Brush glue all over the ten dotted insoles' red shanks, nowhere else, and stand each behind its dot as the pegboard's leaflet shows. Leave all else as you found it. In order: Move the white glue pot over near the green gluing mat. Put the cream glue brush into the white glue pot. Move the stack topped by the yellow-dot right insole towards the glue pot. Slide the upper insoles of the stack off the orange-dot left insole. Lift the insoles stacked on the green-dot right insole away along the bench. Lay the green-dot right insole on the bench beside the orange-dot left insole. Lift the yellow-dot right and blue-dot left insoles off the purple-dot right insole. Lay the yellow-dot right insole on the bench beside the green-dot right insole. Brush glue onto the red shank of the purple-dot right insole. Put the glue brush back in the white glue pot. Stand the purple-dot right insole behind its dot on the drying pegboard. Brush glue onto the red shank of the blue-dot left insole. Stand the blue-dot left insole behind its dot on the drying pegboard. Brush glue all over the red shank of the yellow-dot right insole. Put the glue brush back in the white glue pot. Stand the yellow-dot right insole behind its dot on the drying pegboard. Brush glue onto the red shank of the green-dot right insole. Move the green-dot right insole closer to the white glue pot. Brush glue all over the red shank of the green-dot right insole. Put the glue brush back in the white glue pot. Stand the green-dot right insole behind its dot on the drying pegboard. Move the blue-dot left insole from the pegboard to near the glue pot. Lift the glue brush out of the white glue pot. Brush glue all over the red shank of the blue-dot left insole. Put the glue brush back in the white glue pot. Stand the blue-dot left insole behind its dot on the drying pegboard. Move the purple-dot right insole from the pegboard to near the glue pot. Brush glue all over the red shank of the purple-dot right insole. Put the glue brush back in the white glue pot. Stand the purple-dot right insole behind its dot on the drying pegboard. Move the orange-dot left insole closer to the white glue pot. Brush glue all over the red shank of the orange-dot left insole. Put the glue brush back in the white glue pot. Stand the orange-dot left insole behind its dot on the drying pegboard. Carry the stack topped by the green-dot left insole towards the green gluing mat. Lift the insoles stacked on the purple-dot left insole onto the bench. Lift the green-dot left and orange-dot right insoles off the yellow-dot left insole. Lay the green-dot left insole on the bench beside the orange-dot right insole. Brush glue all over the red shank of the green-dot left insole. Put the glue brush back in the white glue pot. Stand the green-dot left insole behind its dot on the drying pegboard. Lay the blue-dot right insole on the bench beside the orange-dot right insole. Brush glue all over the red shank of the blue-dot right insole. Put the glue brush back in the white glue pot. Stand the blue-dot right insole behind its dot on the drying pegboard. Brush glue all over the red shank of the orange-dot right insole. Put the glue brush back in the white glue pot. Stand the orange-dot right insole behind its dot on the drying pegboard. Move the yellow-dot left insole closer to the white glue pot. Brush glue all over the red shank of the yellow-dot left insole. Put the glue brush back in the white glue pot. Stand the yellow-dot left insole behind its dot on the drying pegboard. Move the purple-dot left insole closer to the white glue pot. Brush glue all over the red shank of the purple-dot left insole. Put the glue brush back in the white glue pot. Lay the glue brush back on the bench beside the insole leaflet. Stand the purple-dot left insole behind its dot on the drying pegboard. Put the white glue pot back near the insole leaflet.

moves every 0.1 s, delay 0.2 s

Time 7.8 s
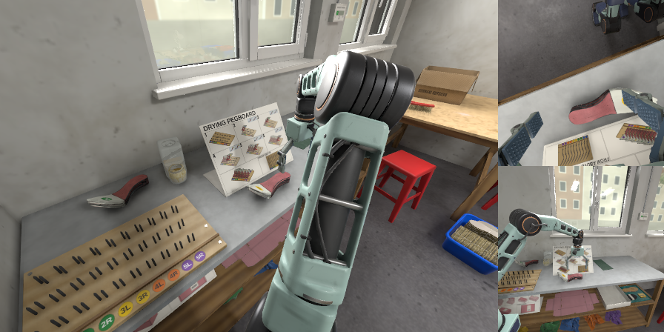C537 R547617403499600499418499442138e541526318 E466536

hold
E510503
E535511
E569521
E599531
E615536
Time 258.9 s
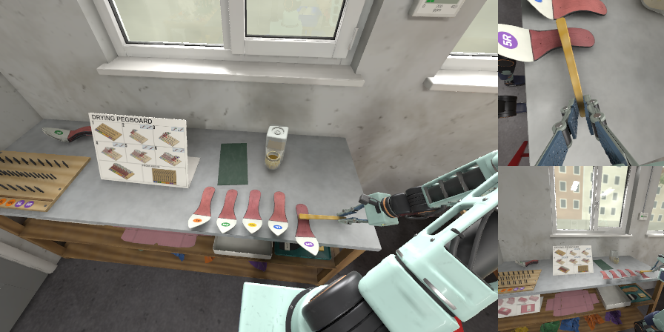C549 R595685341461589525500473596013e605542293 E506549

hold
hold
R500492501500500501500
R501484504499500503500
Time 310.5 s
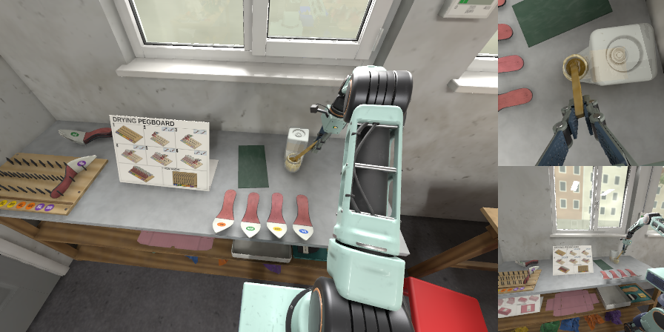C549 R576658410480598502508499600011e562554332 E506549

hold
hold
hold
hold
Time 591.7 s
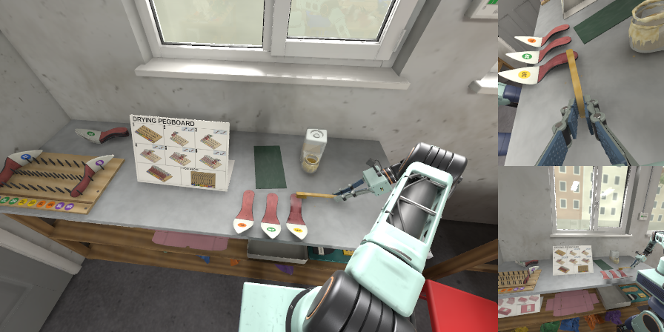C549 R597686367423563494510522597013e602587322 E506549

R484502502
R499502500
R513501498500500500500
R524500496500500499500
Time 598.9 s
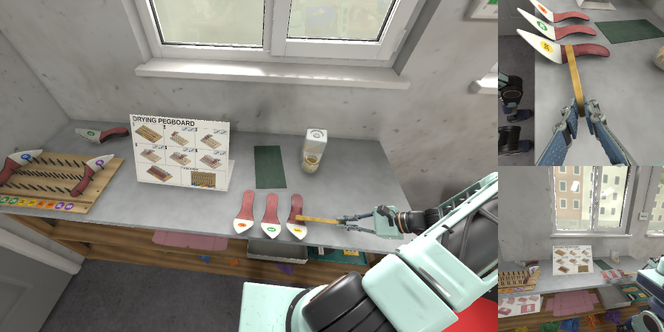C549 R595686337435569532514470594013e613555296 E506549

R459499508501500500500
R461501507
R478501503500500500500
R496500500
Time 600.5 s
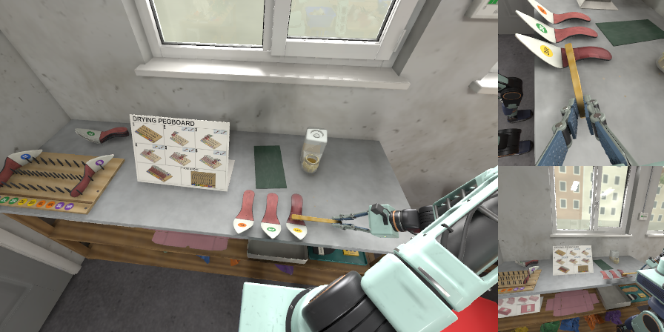C549 R587685338436570531514470595013e611553297 E506549

R513501498500500499500
R522500496
R525500495
R524500496
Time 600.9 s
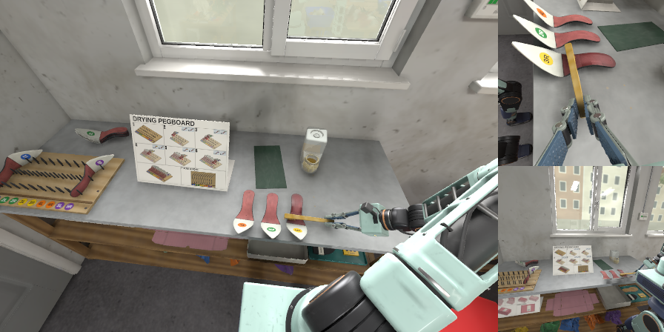C549 R584686338437571531513470595013e610552297 E506549

R526500496
R523500496500501499500
R499499500
R472498505500500500500
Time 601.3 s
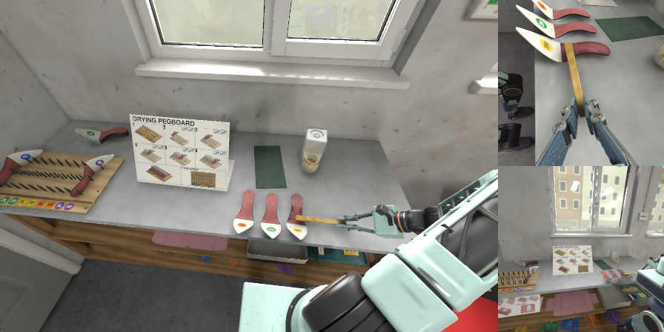C549 R595686336437571531513470595013e613554296 E506549

R459499507
R461500507
R478501504
R497501500500500500500
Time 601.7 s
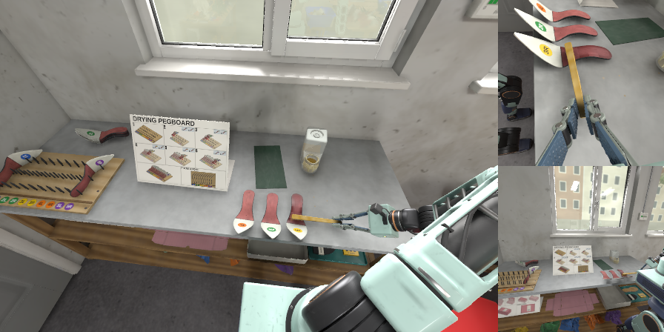C549 R587685338438572531513470595013e611552296 E506549

R513501498
R522500496
R525500495500501499500
R524500496
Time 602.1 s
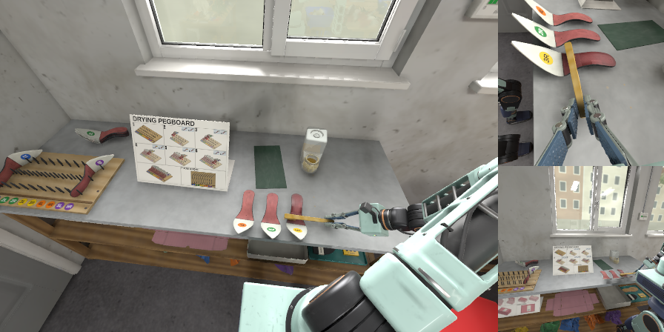C549 R584686338438572531513470595013e610551297 E506549

R525501495
R523500496
R501495504499500500500
R477490513497500500500
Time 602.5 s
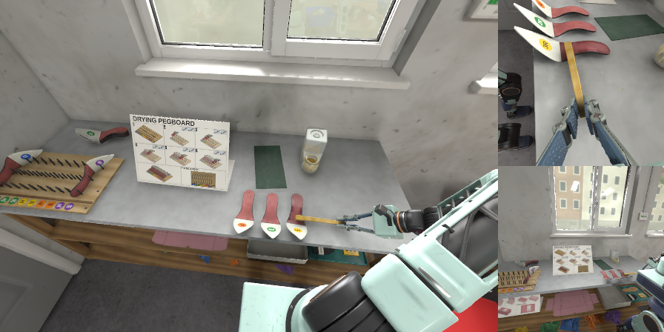C549 R595686336438572532514470594013e612553295 E506549

R475489521491500501500
R487491527485499503500
R500495534482499504500
R506498538481500503500
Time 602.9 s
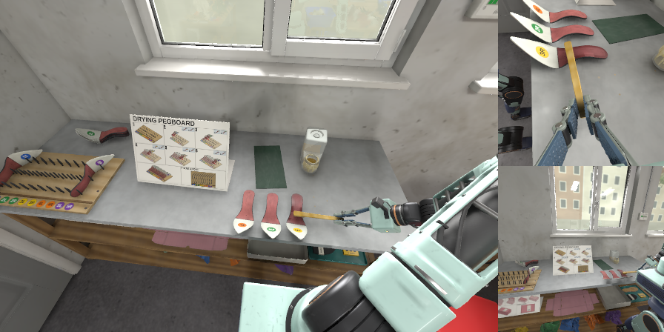C549 R590682341438574527514476596013e607550300 E506549

R507500538483500502500
R506501534487501502500
R504501520493501501500
R501500506
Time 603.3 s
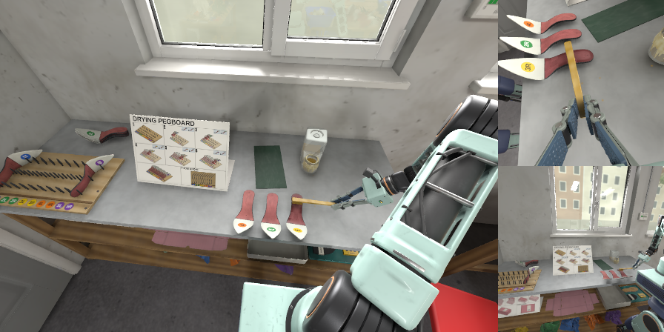C549 R591681357435575506513504599013e598558316 E506549

hold
hold
R497500482506500499500
R492500464512500498500
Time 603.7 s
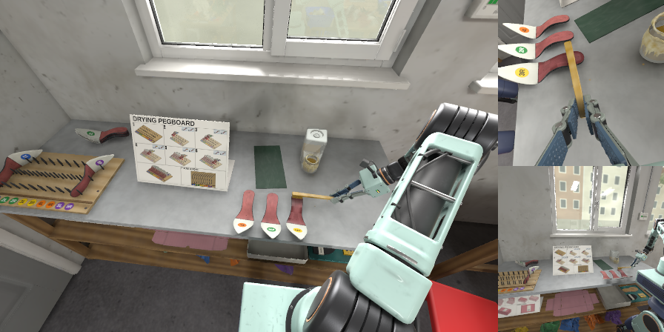C549 R592681362434575501514510598013e596563320 E506549

R484501457519500498500
R480504457522500497500
R497507464519500497500
R513509472515499498500
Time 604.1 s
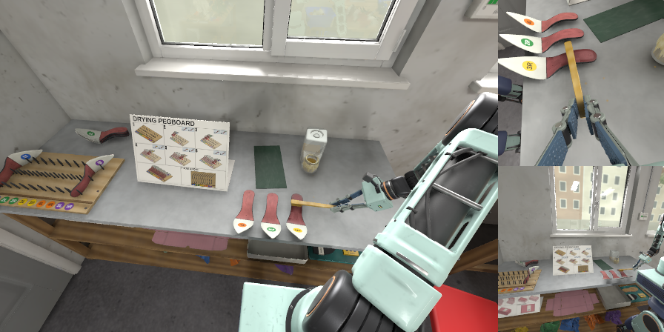C549 R589682349436575515514493599013e601552310 E506549

R493508490508499500500
R466504504
R470502507
R495501502500500499500
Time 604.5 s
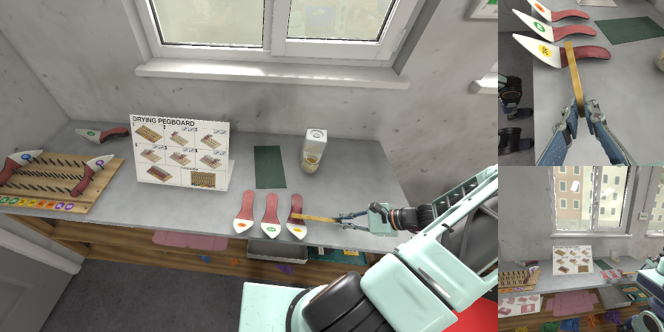C549 R586685338438571532514470594013e610551296 E506549

R516501497
R526500495500500500500
R529500495
R529500495499500499500
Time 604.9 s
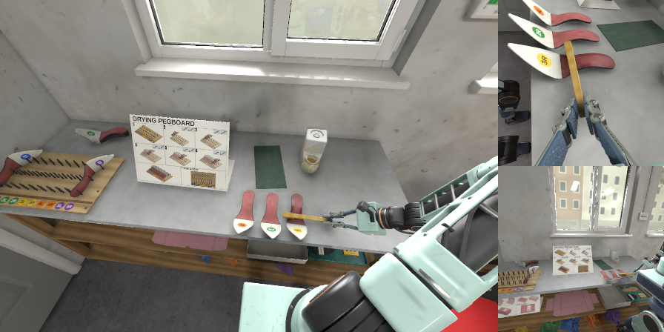C549 R582686339439572532514470594013e610550297 E506549

R530500495
R528500496
R500499500
R467497506
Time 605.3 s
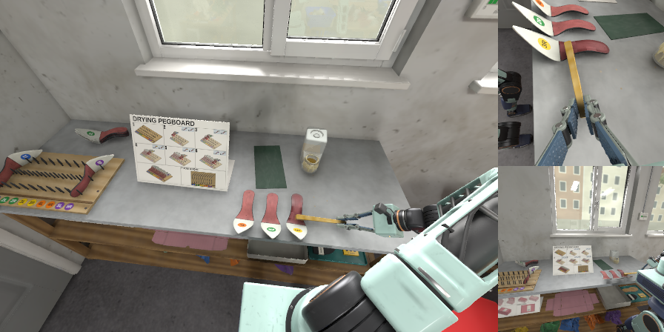C549 R595685337439573531513470595013e612552295 E506549

R451498509500501499500
R454500508
R473501504
R495502500500500500500
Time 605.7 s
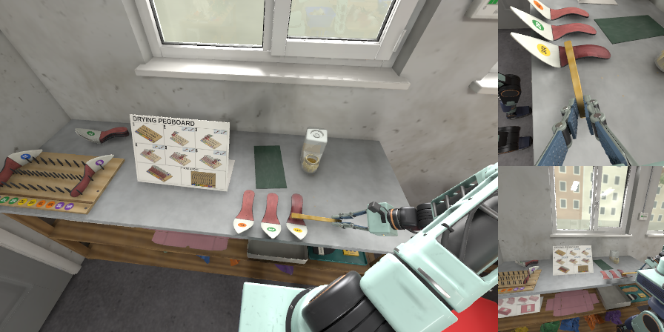C549 R587685339440573532514470595013e610550296 E506549

R515501497
R527500496
R529500495500500499500
R529501495
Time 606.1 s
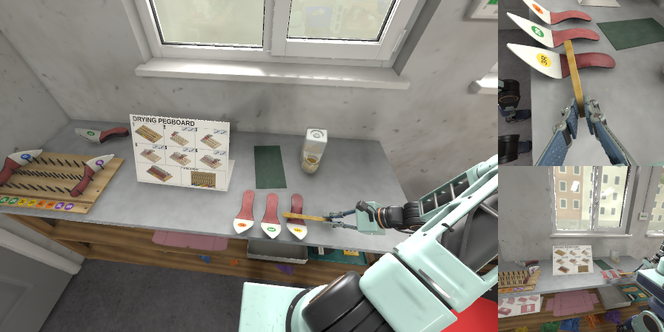C549 R582685339440574532514470594013e609549297 E506549

R531500495
R528500495
R499498500
R467497506
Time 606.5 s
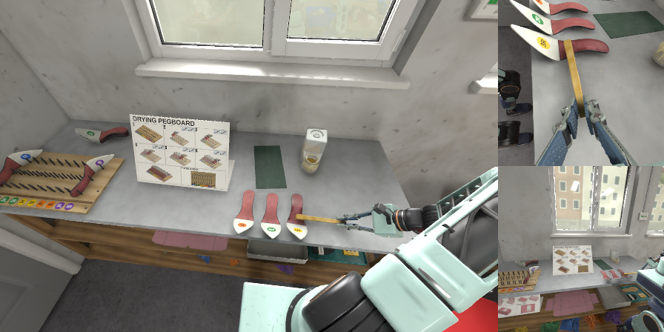C549 R596685337441574532514470594013e611552295 E506549

R451498509
R454500507e489491508
R474502504500500500500
R496502501
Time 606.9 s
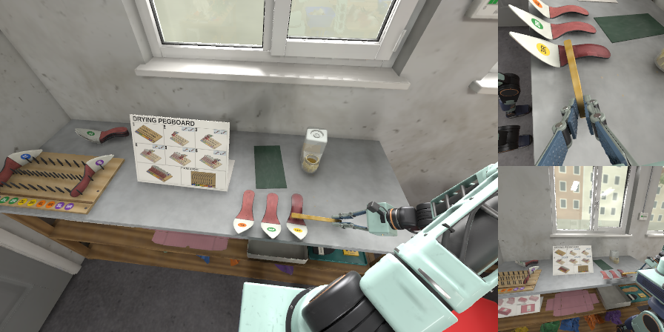C549 R586685339441574532514470594013e609549296 E506549

R515501497500500500500
R526500495
R529500495
R529500495
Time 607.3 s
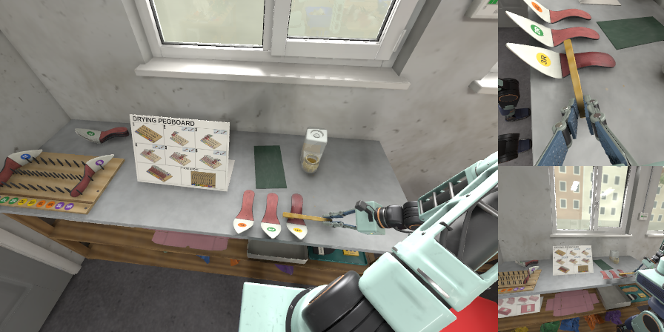C549 R582685339442575532514470594013e608548297 E506549

R531500495500500499500
R528500495
R499499500
R467497506
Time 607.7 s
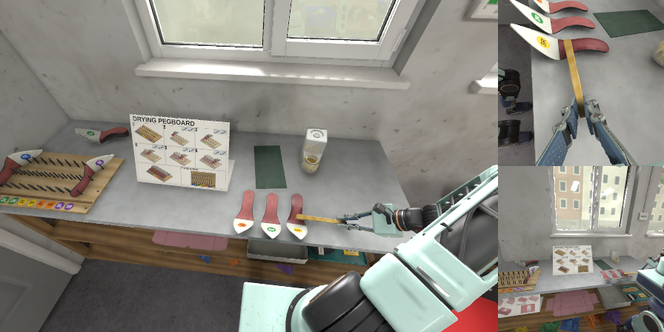C549 R596685337442575532513470594013e610551296 E506549

R451498509
R453500508
R474501504500500500500
R496502501
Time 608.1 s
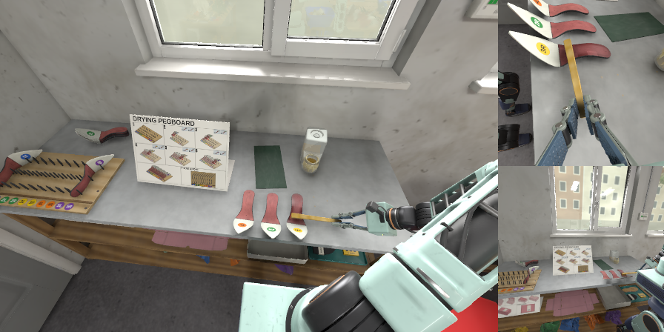C549 R586685338443575532513470594013e608548296 E506549

R515501497500501500500
R527501495
R530500495
R529500495
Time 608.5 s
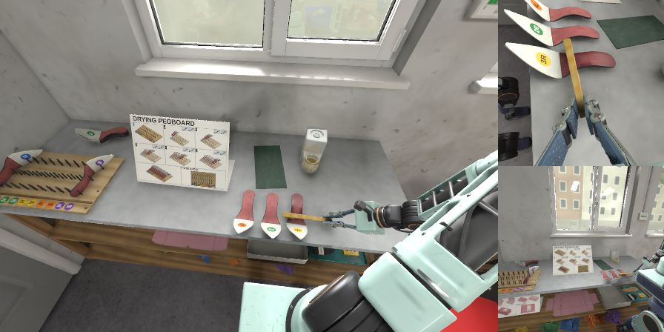C549 R582685339443576532514470594013e608547297 E506549

R531500495
R527500495500500499500
R499498500
R467497506
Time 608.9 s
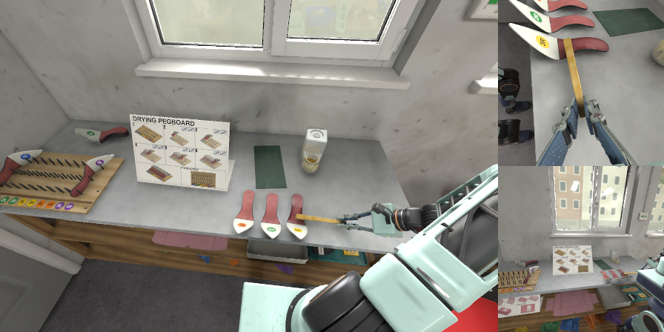C549 R596685337443576532514470594013e610550295 E506549

R451498509
R454500508
R474502504
R495502500500500500500
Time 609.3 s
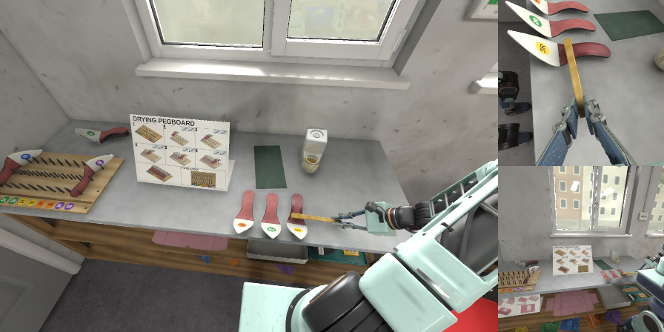C549 R586685338444576532514470594013e608547296 E506549

R515501497
R526500496
R530500495
R529500495
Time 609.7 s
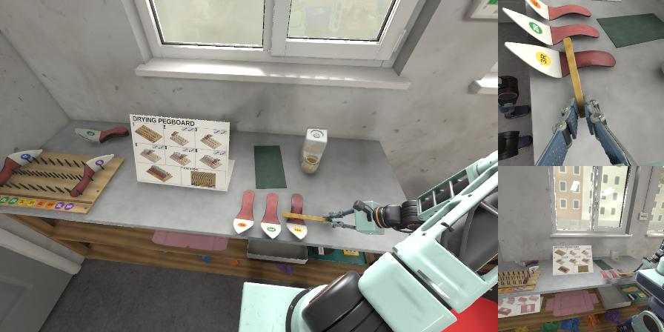C549 R582685339445577532514470594013e607547296 E506549

R531500494500500499500
R528500495
R500495502499500500500
R472491510497500500500
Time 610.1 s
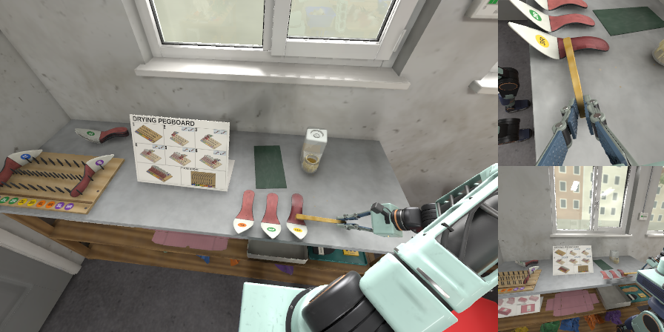C549 R595685337445577532513470594013e610549295 E506549

R471490520490500500500
R486491528484500502500
R500495535481500504500
R506498538481500504500
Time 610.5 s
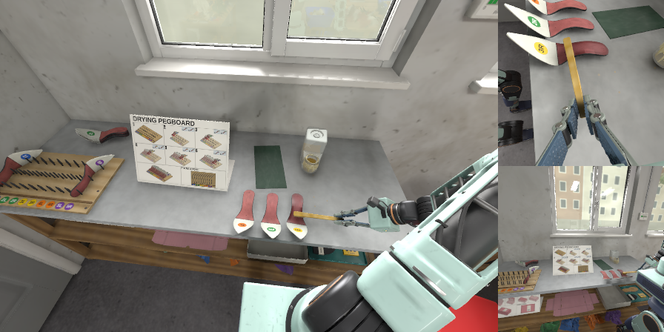C549 R590682341445579527514476596013e604545300 E506549

R508499542484500503500
R508499543487500501500
R505499527493501500500
R501499510
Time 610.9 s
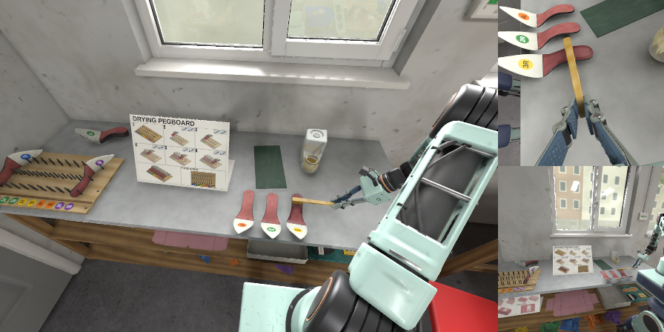C549 R591681357441580505513504599013e593554317 E506549

hold
hold
R502502488
R506503475
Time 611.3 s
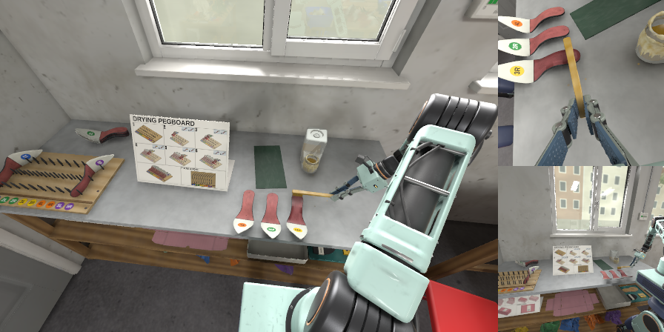C549 R592680364441581500514510598013e591559322 E506549

R512503469504500500500
R514503471507500499500
R501503485
R486501499501499500500
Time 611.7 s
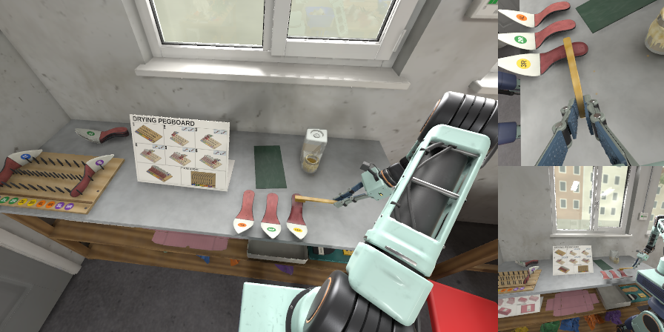C549 R595681355441581502514508599013e595556318 E506549

R487502504
R499502501500500499500
R510501498
R515500497
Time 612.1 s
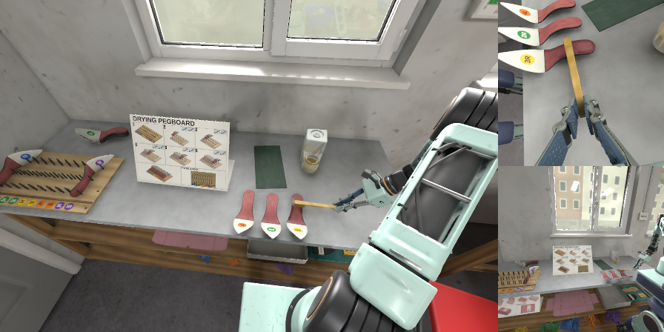C549 R593682352442581505514504599013e595554315 E506549

R518500497
R517501498500500499500
R503499500
R487496502
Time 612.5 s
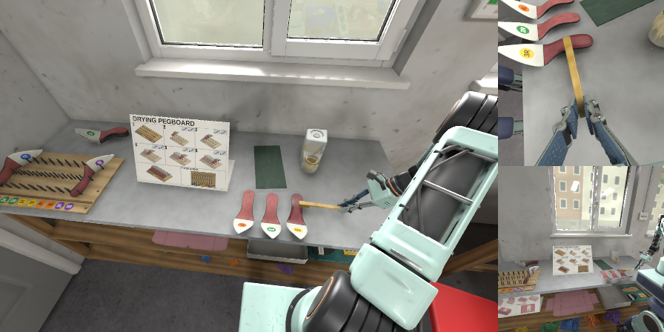C549 R598682351442581506514503599013e597555315 E506549

R480497503
R480500503
R489502502
R500503501
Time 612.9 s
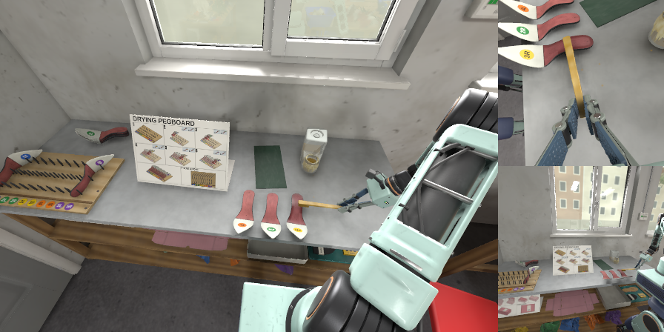C549 R596682352443582506514503599013e596553315 E506549

R509502499500500500500
R516500498500500499500
R519499498
R517500497502500499500
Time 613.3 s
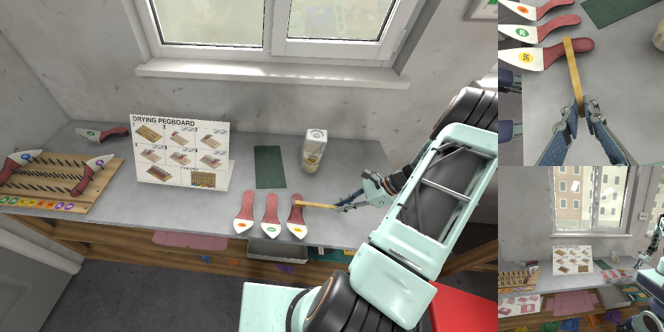C549 R595683352443582506514503599013e595554315 E506549

R499499485512500498500
R481498472523500496500
R485502463523500496500
R498507465516500497500
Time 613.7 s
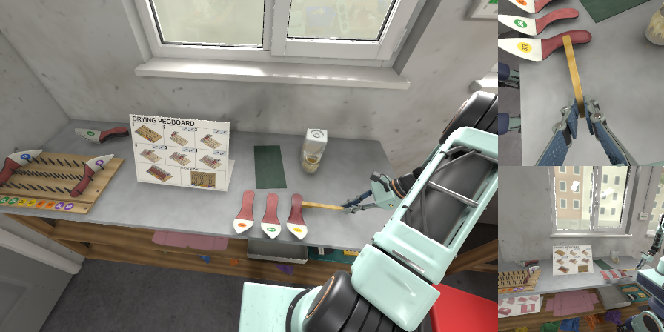C549 R599683349444582511514496599013e599552311 E506549

R494507482508500500500
R484503498
R488502504500499499500
R498502502500500499500
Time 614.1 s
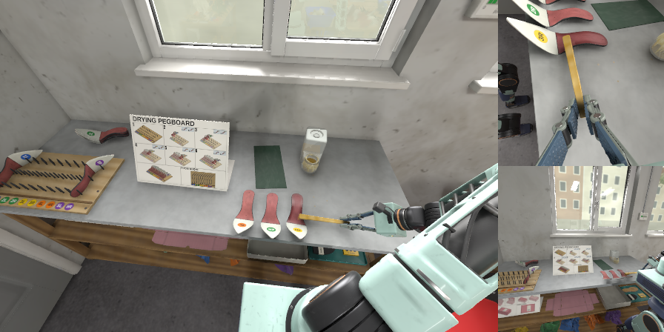C549 R595684337448579533514470594013e608546294 E506549

R509501498
R516500497
R519500496500500499500
R517500497
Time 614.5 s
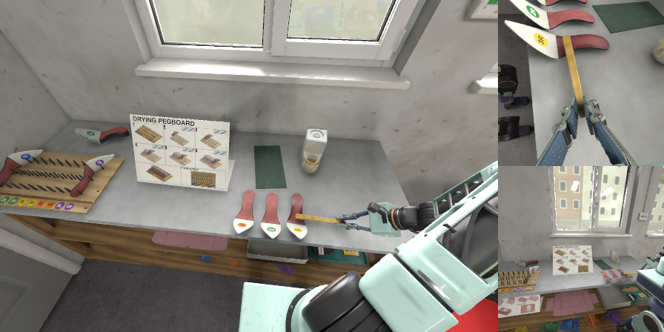C549 R594685337448579533514470594013e608546294 E506549

R503498500
R488497502
R479498503
R480500503
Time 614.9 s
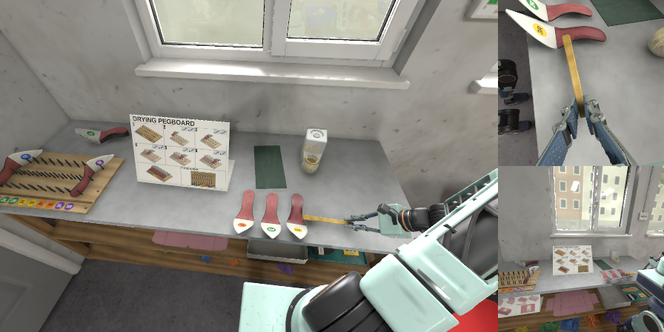C549 R600685336449579533514470594013e609547294 E506549

R489502502
R500502501500500500500
R509501499
R516500497
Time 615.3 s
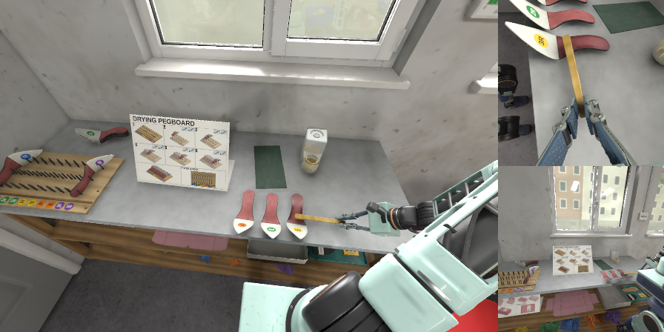C549 R592685337449580533513470594013e608545294 E506549

R519500496
R517500497500500499500
R503499500
R488497502
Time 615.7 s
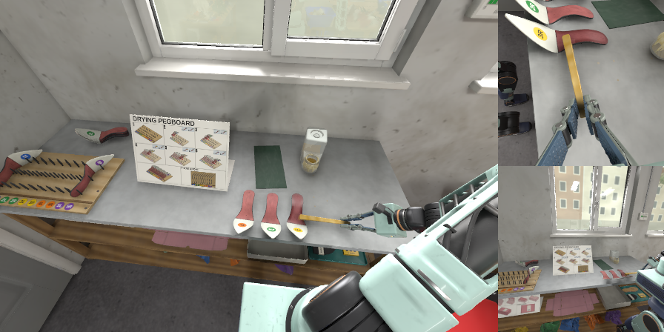C549 R598685336449580533513470594013e609547294 E506549

R480498503
R480500503
R489502502
R499502501500501500500
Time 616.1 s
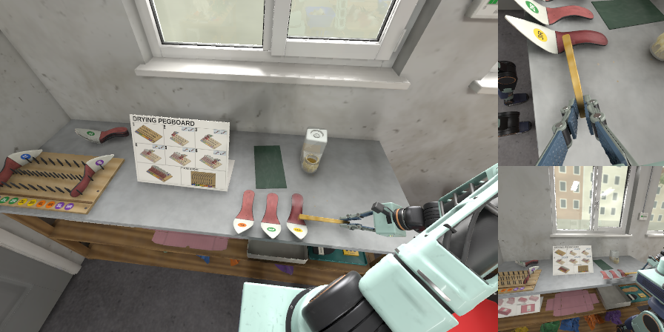C549 R595684337450580533513470594013e608545294 E506549

R509502498
R516501497499500499500
R519500496
R516499497500500499500
